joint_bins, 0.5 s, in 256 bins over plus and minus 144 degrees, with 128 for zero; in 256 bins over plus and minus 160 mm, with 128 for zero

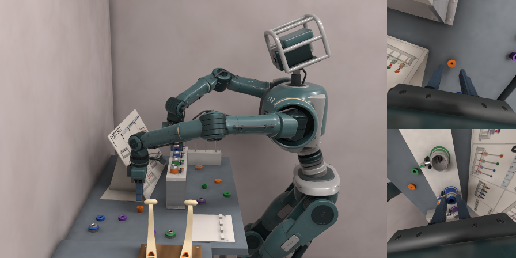R joints 106 -11 -115 59 -71 91 -34, 495 34 925, 3 -31 -95, 99 13 -1, 23. L joints 98 36 -122 64 -71 68 -149, 581 302 830, 2 -1 -100, -15 99 -1, 39. Torso joints 336. Base. Camera 189 1678 1525, 14 -95 -29, -99 -15 2

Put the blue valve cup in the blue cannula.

129 128 128 129 128 128 128 89 128 128 128 128 128 128 128 90 128 128 128 128
